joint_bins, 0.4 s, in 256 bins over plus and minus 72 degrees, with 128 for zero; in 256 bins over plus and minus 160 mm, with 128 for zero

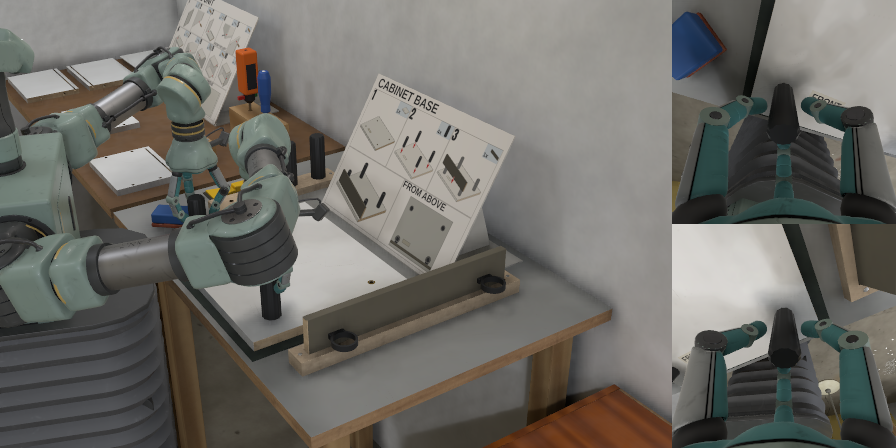R joints 106 27 -89 113 -110 112 -2, 415 -78 98, 0 0 -100, -62 -79 0, 45, tips 0 -31 147, 27 15 146, -26 15 146. L joints 101 50 -76 139 -110 122 30, 316 203 98, 0 -1 -100, 94 -33 0, 45, tips 0 31 146, 26 -15 146, -26 -15 147. Torso joints 262. Base. Camera 286 -1339 858, 17 87 -47, 98 -20 -3

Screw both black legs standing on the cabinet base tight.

134 127 121 128 134 120 51 82 128 128 128 128 128 128 128 128 128 123 127 135 128 124 135 209 82 128 128 128 128 128 128 128 128 128 127 128 128 128
